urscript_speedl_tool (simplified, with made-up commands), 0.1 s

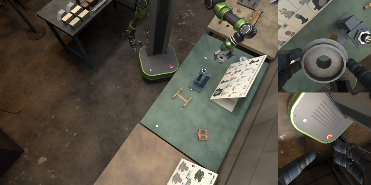R -17 1397 1113, 52 84 14, 42 -40 81, 29, tips 0 -24 145, 12 23 147, -12 23 146. L 565 989 701, 4 100 -5, -99 3 -15, 69, tips 0 43 145, 12 -44 146, -12 -43 146. Base. Camera 2042, -2 92 40, 100 2 0

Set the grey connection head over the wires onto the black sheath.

right: speedl(in_tool([0.000, 0.000, 0.000, 0.00, 0.00, 0.00]), a=5)
right: rq_move(197)
right: set_thumb([0.000, 0.000, 0.000])
right: set_index([0.000, 0.000, 0.000])
right: set_middle([0.000, 0.000, 0.000])
left: speedl(in_tool([0.002, 0.163, -0.068, -0.02, -0.01, -1.81]), a=5)
left: rq_move(144)
left: set_thumb([0.000, 0.000, 0.000])
left: set_index([0.000, 0.000, 0.000])
left: set_middle([0.000, 0.000, 0.000])
set_base([0.000, 0.000, 0.00])
